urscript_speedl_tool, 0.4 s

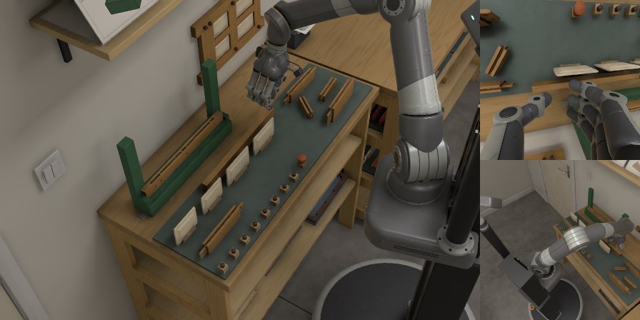R 21 1343 1461, -17 98 -10, -62 -19 -76, 28, tips 0 -27 176, 30 24 178, 0 25 178, -30 25 178. Base. Camera 1505, -4 75 66, 100 5 0

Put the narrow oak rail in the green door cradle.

speedl(in_tool([0.006, -0.138, -0.028, -0.07, 0.01, 0.70]), a=5)
rq_move(207)
set_thumb([0.000, 0.000, 0.000])
set_index([0.000, 0.000, 0.000])
set_middle([0.000, 0.000, 0.000])
set_ring([0.000, 0.000, 0.000])
set_base([0.000, 0.000, 0.000])
